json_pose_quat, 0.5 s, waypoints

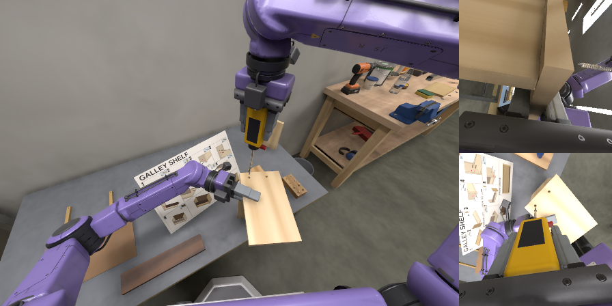R 413 -89 524, 0 0 -100, -58 -82 0, 46. L 346 -98 316, -48 -88 0, -1 0 100, 19. Base. Camera 129 -6 761, 67 -5 -74, -8 -100 0
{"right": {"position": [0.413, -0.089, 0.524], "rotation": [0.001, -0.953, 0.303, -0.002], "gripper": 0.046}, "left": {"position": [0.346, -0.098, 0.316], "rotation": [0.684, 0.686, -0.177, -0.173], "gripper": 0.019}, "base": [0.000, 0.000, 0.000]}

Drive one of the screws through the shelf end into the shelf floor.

{"right": {"position": [0.413, -0.089, 0.514], "rotation": [-0.002, -0.952, 0.306, -0.003], "gripper": 0.036}, "left": {"rotation": [0.685, 0.686, -0.174, -0.177], "gripper": 0.000}}
